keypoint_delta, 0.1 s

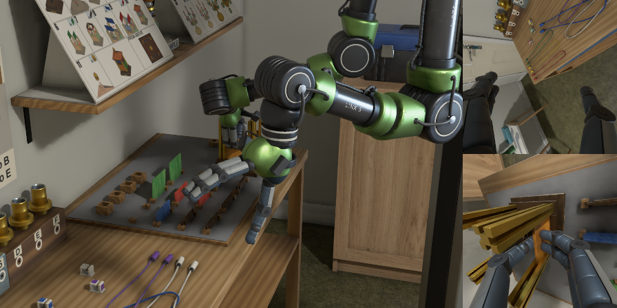R 11 689 1819, 13 91 40, -32 42 -85, 2, tips 0 -12 146, 12 8 146, -12 7 147. L -15 518 1035, -63 71 -31, 64 71 31, 126, tips 0 75 145, 12 -74 147, -12 -74 147. Base. Camera 790, 0 37 93, 100 0 0

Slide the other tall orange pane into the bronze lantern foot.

R500501500502499504499503495t500497499i500504500m500504500 L500500500500500500499500500 B500500500
